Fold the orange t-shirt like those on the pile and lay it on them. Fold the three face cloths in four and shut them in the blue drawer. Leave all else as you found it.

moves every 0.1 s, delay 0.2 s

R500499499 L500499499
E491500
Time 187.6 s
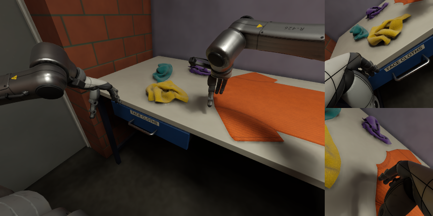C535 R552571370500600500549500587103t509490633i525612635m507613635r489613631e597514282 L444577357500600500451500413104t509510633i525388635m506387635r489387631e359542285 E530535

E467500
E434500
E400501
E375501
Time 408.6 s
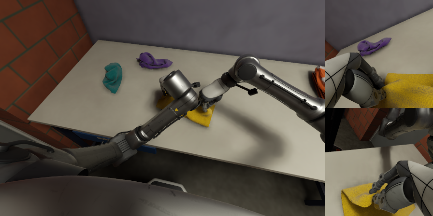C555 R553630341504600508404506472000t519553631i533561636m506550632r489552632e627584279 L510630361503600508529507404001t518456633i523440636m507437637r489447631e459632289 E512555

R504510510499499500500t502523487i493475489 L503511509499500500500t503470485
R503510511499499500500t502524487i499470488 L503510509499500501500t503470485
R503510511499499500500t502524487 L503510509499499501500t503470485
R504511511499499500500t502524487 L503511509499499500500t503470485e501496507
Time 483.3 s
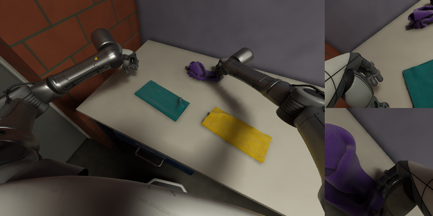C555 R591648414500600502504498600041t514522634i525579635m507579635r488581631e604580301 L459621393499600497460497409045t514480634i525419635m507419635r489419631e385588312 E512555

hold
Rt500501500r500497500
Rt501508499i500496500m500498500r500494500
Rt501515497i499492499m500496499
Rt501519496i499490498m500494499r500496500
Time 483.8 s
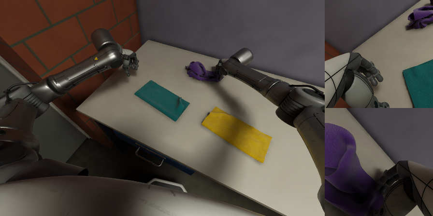C555 R591648414500600502504498600039t514523634i525579635m507579635r488578631e604580302 L459621393499600497460497409045t514480634i525419635m507419635r489419631e386588312 E512555

Rt501520494i499488497m500493498r500497500
Rt500510497i500493498m500495499r500496500
Rt499502500i500497500m500497500r500496500
Rt498496502i500501501r500496500
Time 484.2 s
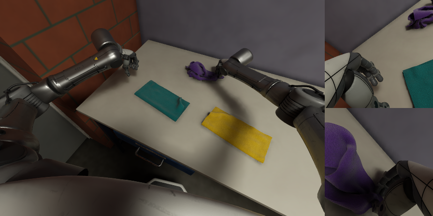C555 R591648414500600502504498600008t518544629i524567633m506571633r488572631e604581301 L459621393499600497460497409045t514480634i525419635m507419635r489419631e386588312 E512555

Rt498497502i500500501m500499501r500497500
Rt498498502i500499501m500498501r500497500
Rt499500500
Rt499504499i500497500m500497500r500497500
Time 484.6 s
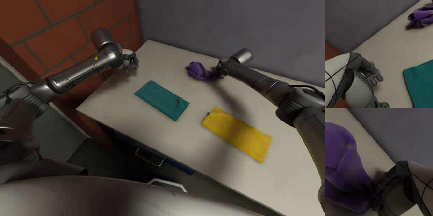C555 R591648414500600502504498600010t517541632i524566634m506569634r488567631e604581301 L459621393499600497460497409045t514480634i525419635m507419635r489419631e385588312 E512555

Rt499505499i500496499m500496500r500497500
Rt499505499
Rt500507498i500495499m500497499r500498500
Rt500511496i499492498m500496499r500498500
Rt501514495i499490497m500495499
Rt501517493i499488496m500494499r500498500
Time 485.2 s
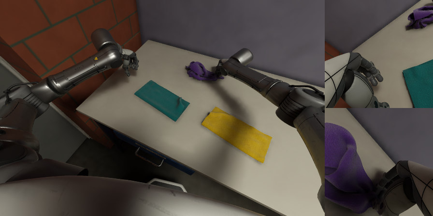C555 R591648414500600502504498600003t518545631i524563634m506564634r488564631e604580301 L459621393499600497460497409045t514480634i525419635m507419635r489419631e385588312 E512555

Rt501520491i498486495m500495498r500498500
Rt502521490i498485494m500495498r500498500
Rt502521490i498484494r500498500
Rt502522490i498483494m500497500r500498500
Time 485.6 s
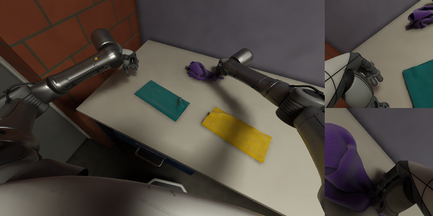C555 R591648414500600502504498600000t518547631i524564634m506558632r488561631e604581301 L459621393499600497460497409045t514480634i525419635m507419635r489419631e385588312 E512555

Rt502522489r500498500
Rt502523489i497482494m499497500r500498500
Rt502523488i497481493m499497499r500498500
Rt502524488
Rt502525488i497480492m500497499r500498500
Rt502525488
Rt502525488
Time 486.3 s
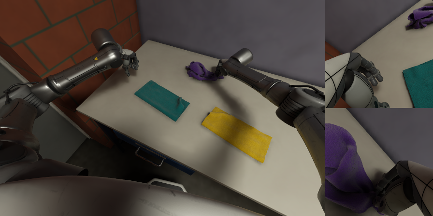C555 R591648414500600502504498600000t518548632i524564635m506554632r489556631e604580302 L459621393499600497460497409045t514480634i525419635m507419635r489419631e386588312 E512555

R501501498t503525487r500499500
Rt503525487i498479492m500497499
Rt503525487
Rt503526487
Rt503526487r500499500
Rt503526487m500497498
R500501498t503526487r500499500
